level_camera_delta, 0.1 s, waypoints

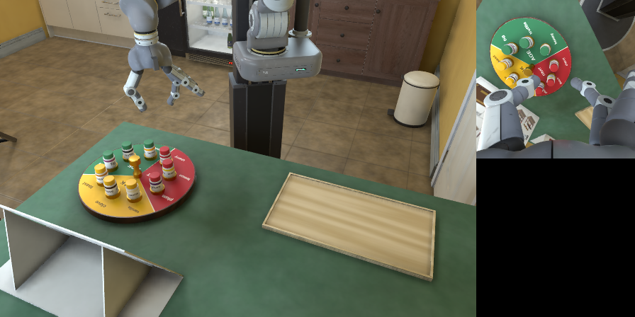R -237 535 979, 1 100 0, 90 0 43, 59, tips 0 -42 176, 30 125 157, 0 40 178, -30 125 156. Base. Camera 769, 0 60 80, 100 1 0

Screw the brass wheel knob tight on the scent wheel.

done
